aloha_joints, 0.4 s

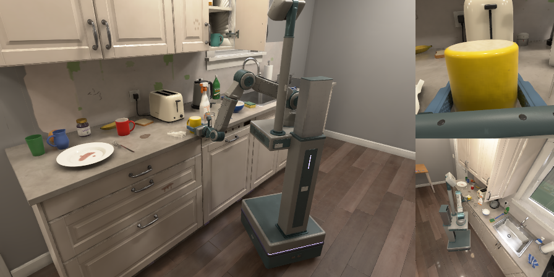R joints -100 61 -4 99 73 -81 -18, 198 602 956, 89 46 0, 46 -89 2, 78. Torso joints 574. Base. Camera -1238 863 1508, 89 -22 -40, -24 -97 -1
[-1.751, 1.071, -0.076, 1.735, 1.274, -1.406, -0.319, 0.71, 0.574, 0.000, 0.000, 0.000]

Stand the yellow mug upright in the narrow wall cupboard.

[-1.753, 0.899, -0.058, 1.845, 1.270, -1.356, -0.409, 0.62, 0.574, 0.000, 0.000, 0.000]
